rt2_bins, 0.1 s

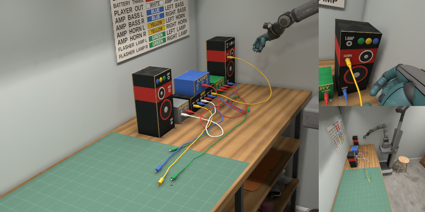R 507 -217 209, 34 37 -86, 68 -73 -4, 7, tips 15 25 90, 15 53 92, 5 36 62. Base. Camera -145 1567 664, 54 -77 -35, -83 -55 -7

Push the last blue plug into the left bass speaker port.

0 128 128 128 128 128 128 232 128 128 128 128 128 128 128 128 128 128 144 128
